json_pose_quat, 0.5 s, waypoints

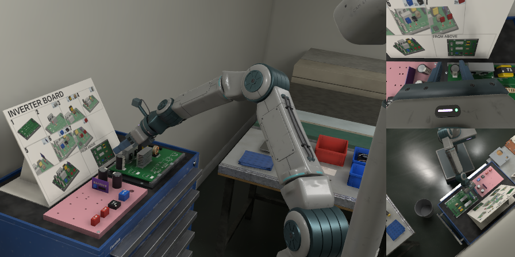R 783 -55 88, 65 31 -69, 43 -90 0, 42. Camera -254 813 723, 60 -71 -38, -73 -67 9
{"arm": {"position": [0.783, -0.055, 0.088], "rotation": [0.087, -0.896, -0.204, -0.385], "gripper": 0.042}}

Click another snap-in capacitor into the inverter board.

{"arm": {"position": [0.751, -0.022, 0.094], "rotation": [0.192, -0.802, -0.452, -0.341]}}
